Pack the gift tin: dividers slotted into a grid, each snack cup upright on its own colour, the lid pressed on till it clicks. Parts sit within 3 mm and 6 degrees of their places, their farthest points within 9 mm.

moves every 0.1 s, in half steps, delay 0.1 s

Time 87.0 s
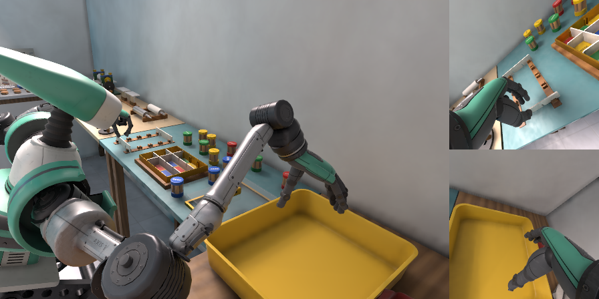C524 R552591387500600500600500508096t515488623i521606624m504606625r487607622l472604602e480587329 L396622558500600500422500438018t515470624i524437625m507437625r490459566l479461560e304603511

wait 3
L499506502
L497516503
L497526503
L499532502t500497500i500502500m500502500
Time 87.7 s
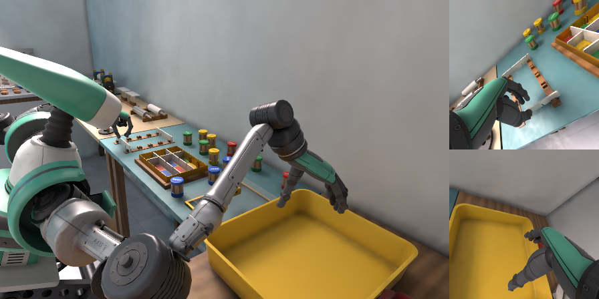C524 R552591387500600500600500508096t515488623i521606624m504606625r487607622l472604602e480587329 L396624559500600500422500438018t515470624i524437625m507437625r490459566l479461560e304603510

L499528502t500495500i500504500m500505500
L500518500t500495500
L500510500t500495500i500504500m500505500
Lt500495500i500504500m500505500
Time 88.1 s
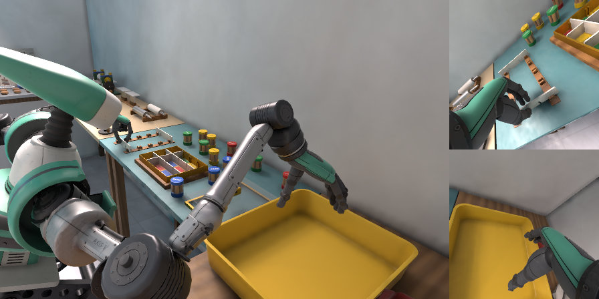C524 R552591387500600500600500508096t515488623i521606624m504606625r487607622l472604602e480587329 L396630559500600500422500438009t515465625i524441625m507441625r490459566l479461560e303603508

Lt500495500i500504500m500505500
Lt500495500i500504500m500505500
Lt499500500i500504500m500501500
Lt500500499i500505500
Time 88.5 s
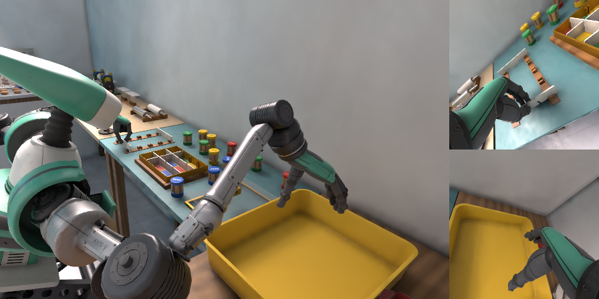C524 R552591387500600500600500508096t515488623i521606624m504606625r487607622l472604602e480587329 L396630559500600500422500438001t515461625i524445625m507446626r490459566l479461560e303603508

L500498500t500494498i499501499m499503498r500500499
L500488500t501488497i499501499m499505498r500500498l500499498
L500472500t501484495i498502498m499506497r500500497l501500497e504506508
Re500500500 L504448495i499504498r500500497l501499497e513504519
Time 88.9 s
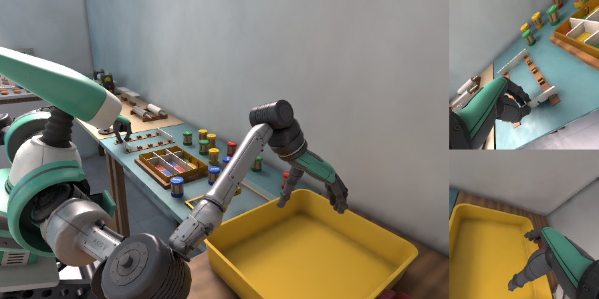C524 R552591387500600500600500508096t515488623i521606624m504606625r487607622l472604602e480587329 L396629559500600500422500438000t515461625i524446625m506446625r490459566l479461559e303603509

L510430490t501488496i499506498m500507497r500500497l501499497
L528440479499510502500r500500497
L543450470500520500500r500500497l500500498
L545470464500528500500r500500497l500500498
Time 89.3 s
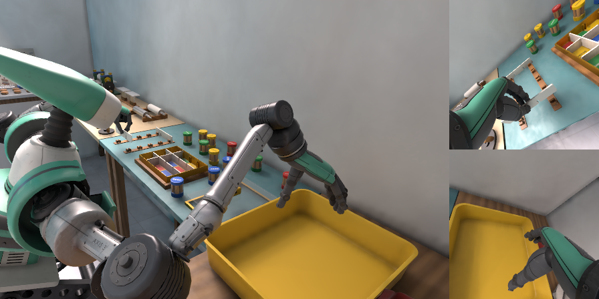C524 R552591387500600500600500508096t515488623i521606624m504606625r487607622l472604602e480587329 L400616556500600500419500442000t515459625i524446625m507446626r490459561l479460555e308601516

L545484464500534500500
L546494466498538499500r500499497l500499498
L546498466498538499500
L546498466500538500500
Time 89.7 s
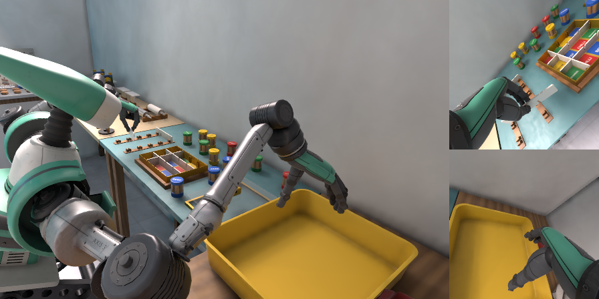C524 R552591387500600500600500508096t515488623i521606624m504606625r487607622l472604602e480587329 L410612548500600500406500465000t515460625i524446625m507446626r490459558l479459553e314599522

L546498466500538500500r500499498l500499499
L546500466498538499500
L544500466498538499500
L544500466500538500500
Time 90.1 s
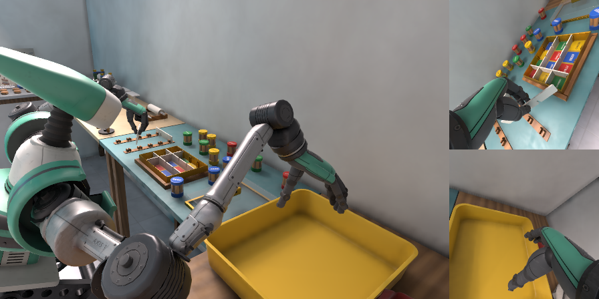C524 R552591387500600500600500508096t515488623i521606624m504606625r487607622l472604602e480587329 L420612540500600500400500493000t515460625i524446625m507446626r490458556l478458551e321596528

L546498466500536500500
L548498464500536500500
L546500466500538500500
L544500466500538500500
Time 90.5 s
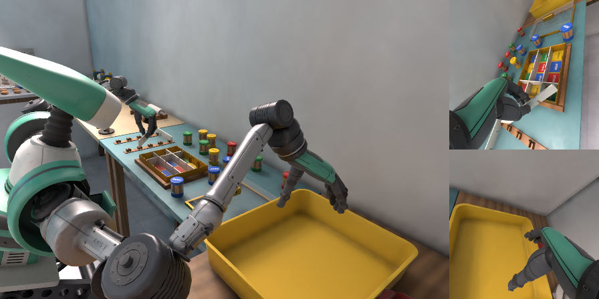C524 R552591387500600500600500508096t515488623i521606624m504606625r487607622l472604602e480587329 L431612533499600500402499521000t515460625i524446625m507446626r490458556l478458551e331593534

L544498466498538499500
L545498464498536499500
L546500466500536500500e556482520
L546500466501538498500
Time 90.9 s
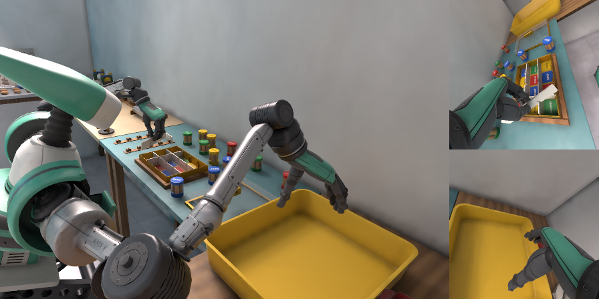C524 R552591387500600500600500508096t515488623i521606624m504606625r487607622l472604602e480587329 L440612525500600500412500548000t515460625i524446625m507446626r490458556l478458551e343590538

L546500466501538498500
L545504464500538500500
L545506464500536500500
L545516464498526499500
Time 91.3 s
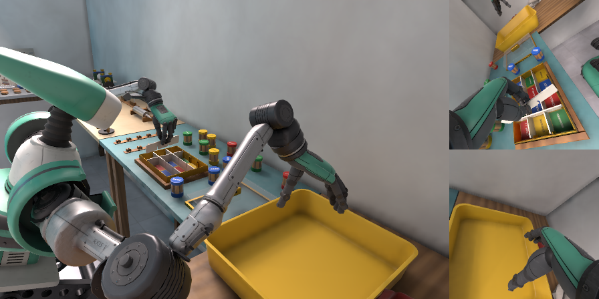C524 R552591387500600500600500508096t515488623i521606624m504606625r487607622l472604602e480587329 L451613517500600500429500571000t515460625i524446625m507446626r490458556l478458551e357588541

L542526468498516499500
L528528479500508500500
L512524492e510502500
L501514498e497498500
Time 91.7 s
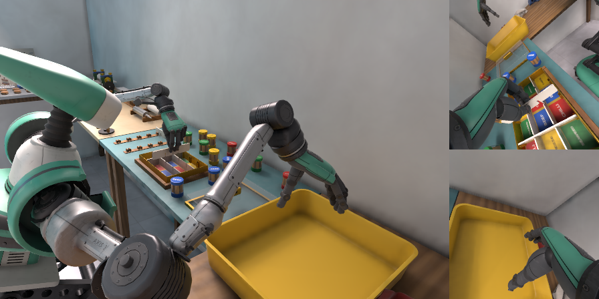C524 R552591387500600500600500508096t515488623i521606624m504606625r487607622l472604602e480587329 L458618511500600500438500578000t515460625i524446625m507446626r490458556l478458551e365589541

hold
hold
hold
hold
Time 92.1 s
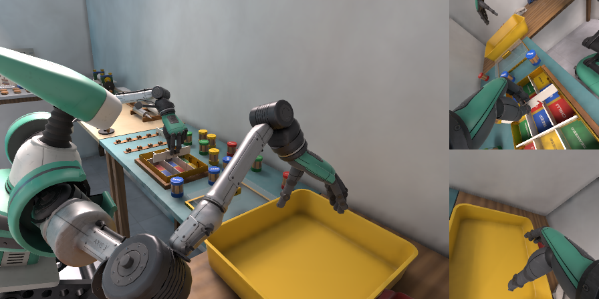C524 R552591387500600500600500508096t515488623i521606624m504606625r487607622l472604602e481587329 L458620511500600500438500578000t515460625i524446625m507446626r490458556l478458551e364589541

L500500500498502499500
L500502500497502497500
L499504502495504493500
L497504503492504491500
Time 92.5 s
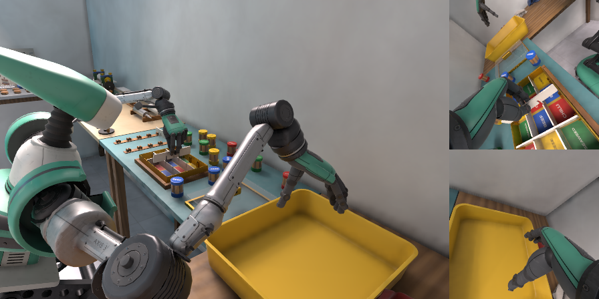C524 R552591387500600500600500508096t515488623i521606624m504606625r487607622l472604602e481587329 L458620511502600498439503579000t515460625i524446625m507446626r490458556l478458551e363590541

L497504503494504492500
L497504500497504495500
L498506499
L500512500
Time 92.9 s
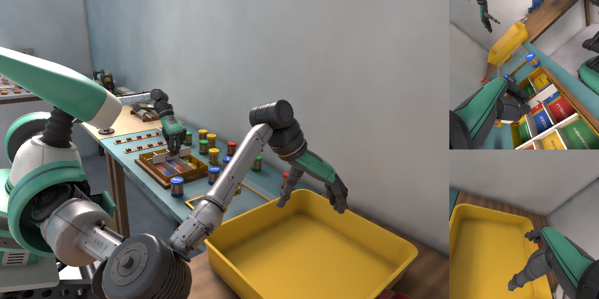C524 R552591387500600500600500508096t515488623i521606624m504606625r487607622l472604602e481587329 L458621512507600495441508580000t515460625i524446625m507446626r490458556l478458551e361591541

L500516500
L498516499m499507496r499499500
L498510499
L500504500
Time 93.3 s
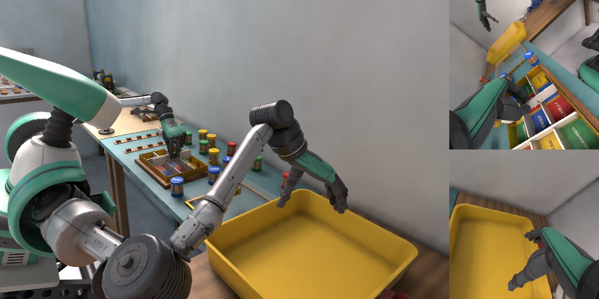C524 R552591387500600500600500508096t515488623i521606624m504606625r487607622l472604602e481587329 L458624512507600495441508580000t515460625i524446625m507447625r490457556l478458551e361592542

hold
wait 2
L500508500
L500516500
L500524500
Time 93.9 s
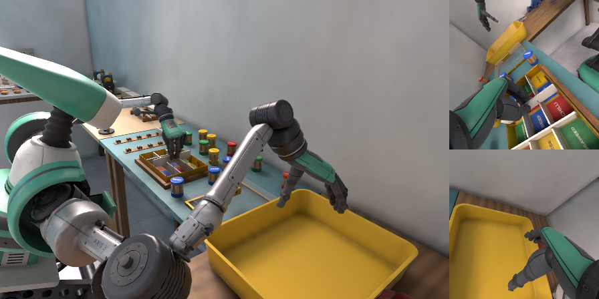C524 R551591387500600500600500508096t515488623i521606624m504606625r487607622l472604602e481587329 L458625512507600495441508580000t515460625i524446625m506447625r490457556l478458551e361592542

L499526502
L499522502
L500516500
L500508500
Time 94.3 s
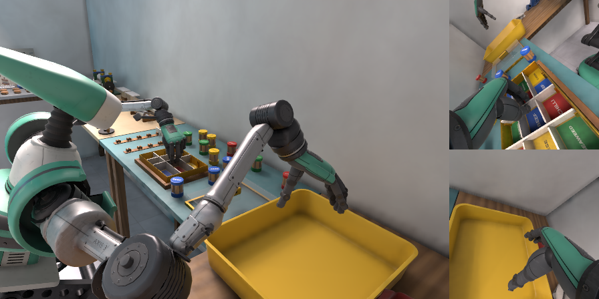C524 R552591387500600500600500508096t515488623i521606624m504606625r487607622l472604602e481587329 L458630512507600494441508580000t515460625i524446625m506447625r490457556l478458551e360594542

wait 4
Lt501494498i499503499m500504498
Lt501500500i500501500m500501500
Lt500501500i500499500m500499500
Lt500501500i500498500m500498500
Lt500502500i500497500m500497500
Lt500502500i500497500m500497500
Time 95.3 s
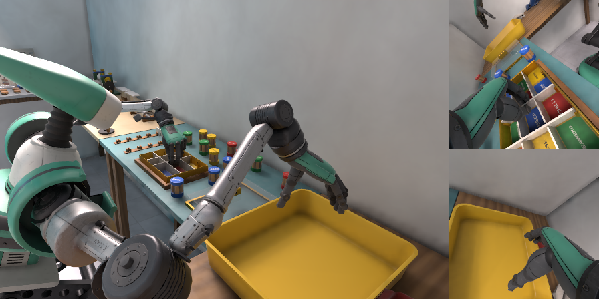C524 R552591387500600500600500508096t515488623i521606624m504606625r487607622l472604602e481587329 L458630512507600495441508580002t515462625i524445625m507445625r490457556l478458551e360594542

Lt500505500i500497500m500496500r500502503l501502502
Lt500503500r500503504l500501503
Lr500502507l501502506
hold
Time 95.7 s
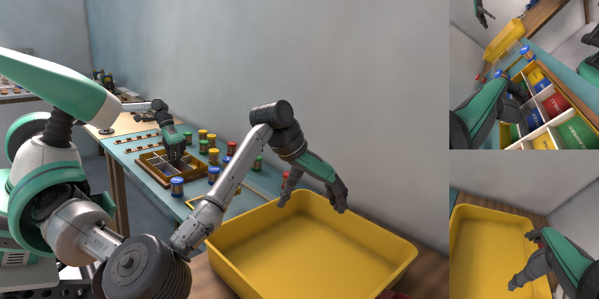C524 R552591387500600500600500508096t515488623i521606624m504606625r487607622l472604602e481587329 L458631512507600495441508580009t515466625i524441625m507441625r490459559l478460553e360594542

L500492500r500500504l500500503
L500482500l500500502
L500462500r500500502
L498440499e504476498
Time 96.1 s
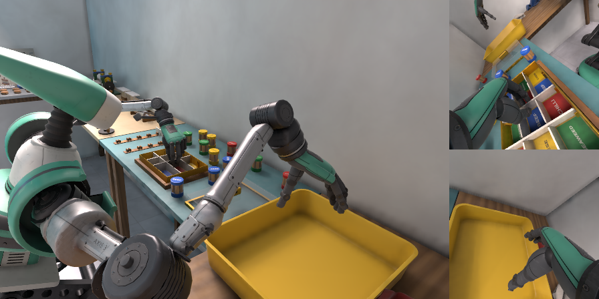C524 R552591387500600500600500508096t515488623i521606624m504606625r487607622l472604602e481587329 L458628512507600495441508580010t515466625i524441625m507441625r490460564l478460558e361593542

L496430507t500504499i500496500m500496500l501500501
L492432522
L488450537499492502500
L486468548499478502500
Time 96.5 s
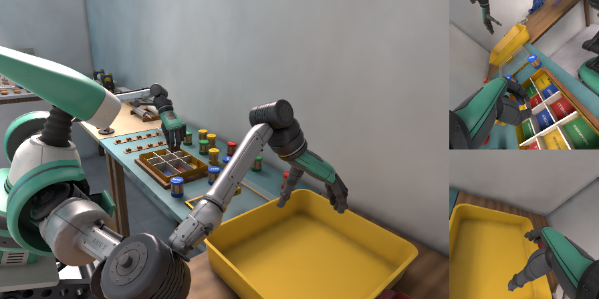C524 R551591386500600500600500508096t515488623i521606624m504606625r487607622l472604602e480586328 L457614515507600495441508580016t515469624i524438625m507437625r490460566l479461559e361589541

L484484554499468502500
L482492553500464503500
L482496553500464503500
L482498553500464503500
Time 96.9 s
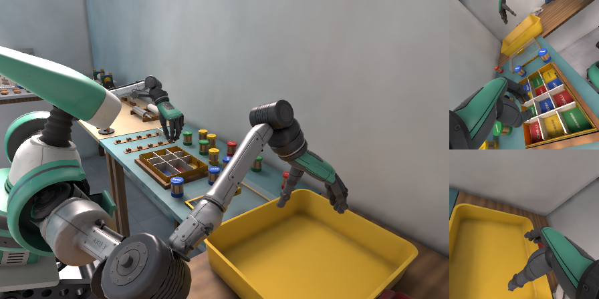C524 R551591387500600500600500508096t515488623i521606624m504606625r487607622l472604602e480587329 L454611525506600495426508566018t515469624i524437625m507437625r490460566l479461559e355589541

L484498554502464501500
L484498554502462501500
L482500553500462503500
L484500551500464503500
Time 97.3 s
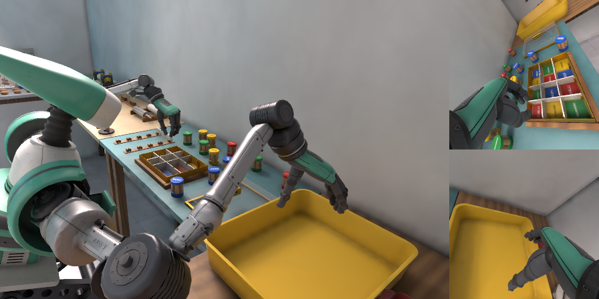C524 R552591387500600500600500508096t515488623i521606624m504606625r487607622l472604602e480587328 L450610539506600497408506540018t515470624i524437625m507437625r490460566l479461559e347590539

L485500553502464501500
L484500554502464501500
L482498553499464502500
L482498553500464503500
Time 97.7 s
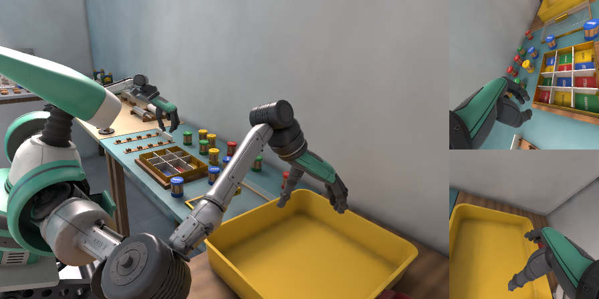C524 R552591387500600500600500508096t515488623i521606624m504606625r487607622l472604602e480587328 L447611550504600498401505514018t515470624i524437625m507437625r490460566l479461559e343591538

L484500554502464501500
L485500553502464501500e490494500
L482500553500464503500e491494498
L482498553500464503500e496496499
